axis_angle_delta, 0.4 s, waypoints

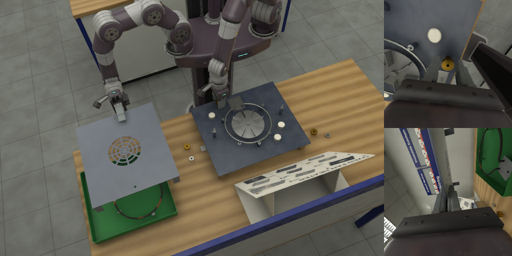R 358 -475 215, 99 12 6, 5 1 -100, 8. L 295 -76 106, 0 0 -100, -98 -19 0, 40. Base. Camera 1088 -286 1277, -51 5 -86, 22 97 -7

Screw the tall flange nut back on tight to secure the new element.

right position: 0.0 0.0 0.2; rotation: -0.04 -1.00 0.00 1.6; gripper: 0.0
left position: 0.0 0.0 -0.1; gripper: 0.0
base: 0.0 0.0 0.0
